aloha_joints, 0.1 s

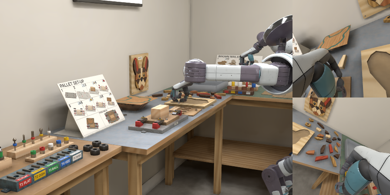R joints -29 98 90 135 81 -84 53, 569 -333 223, -1 0 -100, 100 -1 -1, 14, tips 22 34 153, 23 82 155, 8 55 93. L joints 132 55 -99 119 53 -96 107, 735 276 44, 4 3 -100, -73 -69 -5, 0, tips 24 -44 133, 27 -72 136, 8 -54 86. Torso joints 287. Base. Camera -807 2355 555, 65 -74 -18, -75 -66 -1
[2.301, 0.960, -1.729, 2.074, 0.925, -1.684, 1.860, 0.00, 0.024, -0.044, 0.133, 0.027, -0.072, 0.136, 0.008, -0.054, 0.086, -0.498, 1.702, 1.572, 2.354, 1.418, -1.458, 0.928, 0.11, 0.022, 0.034, 0.153, 0.023, 0.082, 0.155, 0.008, 0.055, 0.093, 0.287, 0.000, 0.000, 0.000]

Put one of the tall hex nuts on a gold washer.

[2.327, 1.073, -1.698, 2.111, 0.935, -1.637, 1.719, 0.00, 0.025, -0.050, 0.130, 0.028, -0.066, 0.133, 0.008, -0.054, 0.084, -0.503, 1.702, 1.568, 2.358, 1.412, -1.454, 0.932, 0.12, 0.022, 0.034, 0.153, 0.023, 0.082, 0.154, 0.008, 0.055, 0.092, 0.291, 0.000, 0.000, 0.000]
